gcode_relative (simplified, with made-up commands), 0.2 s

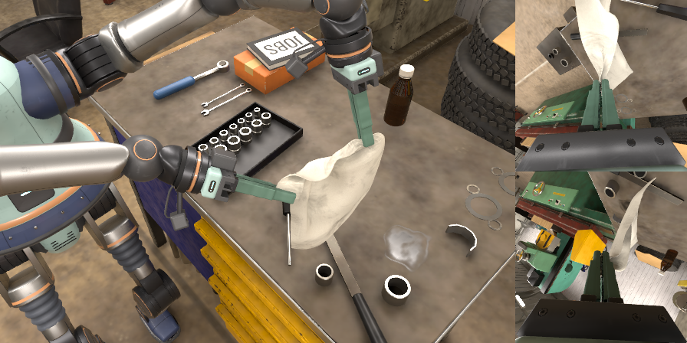R 528 306 1124, 58 70 -42, -81 42 -41, 2. L 553 458 1170, 35 4 -94, -86 42 -30, 3. Camera 843 4 1651, -53 42 -73, 65 76 -4

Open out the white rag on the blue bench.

T1 G91 G1 X9.8 Y1.8 Z9.0 A-2.5 B-2.0 C0.1 S0.0
T2 G91 G1 X-3.1 Y23.4 Z-18.3 A-6.0 B-1.3 C13.4 S0.4
